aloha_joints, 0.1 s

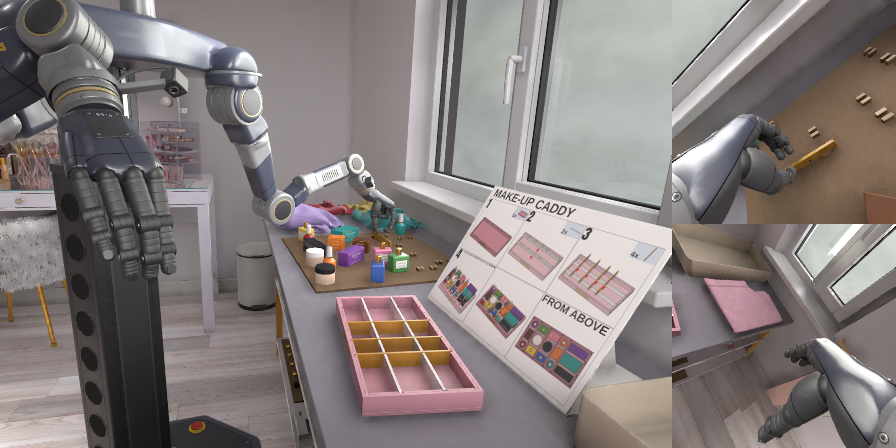R joints 81 69 -65 127 54 -100 48, 401 -330 1013, 0 0 -100, 94 -34 0, 96, tips 15 -12 123, 21 106 124, 4 106 125, -13 107 122, -28 104 102. L joints 84 31 -15 75 24 -71 -26, 290 679 798, 0 0 -100, -72 -69 0, 16, tips 15 -31 125, 24 -62 125, 6 -62 125, -10 -40 66, -21 -39 60. Torso joints 558. Base. Camera 762 -610 1143, -43 87 -24, 89 45 2
[1.462, 0.538, -0.262, 1.305, 0.417, -1.238, -0.451, 0.17, 0.015, -0.031, 0.125, 0.024, -0.062, 0.125, 0.006, -0.062, 0.125, -0.010, -0.040, 0.066, -0.021, -0.039, 0.060, 1.407, 1.197, -1.140, 2.212, 0.942, -1.740, 0.846, 1.00, 0.015, -0.012, 0.123, 0.021, 0.106, 0.124, 0.004, 0.106, 0.125, -0.013, 0.107, 0.122, -0.028, 0.104, 0.102, 0.558, 0.000, 0.000, 0.000]

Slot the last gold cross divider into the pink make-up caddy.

[1.459, 0.520, -0.258, 1.268, 0.419, -1.190, -0.473, 0.18, 0.015, -0.031, 0.125, 0.024, -0.062, 0.125, 0.006, -0.063, 0.125, -0.010, -0.040, 0.066, -0.021, -0.039, 0.060, 1.407, 1.197, -1.140, 2.212, 0.942, -1.740, 0.846, 1.00, 0.015, -0.012, 0.123, 0.021, 0.106, 0.124, 0.004, 0.106, 0.125, -0.013, 0.107, 0.122, -0.028, 0.104, 0.102, 0.558, 0.000, 0.000, 0.000]
